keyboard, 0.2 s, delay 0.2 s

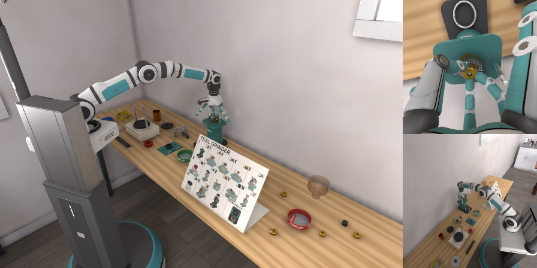R 49 789 1545, 0 100 0, 46 0 89, 20, tips 0 -19 143, 106 -34 135, 10 14 143, -10 14 143, -106 -34 135. Base. Camera 983, -2 51 86, 100 4 0

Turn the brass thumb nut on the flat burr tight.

> f1 e4 x15 little 5 1 3
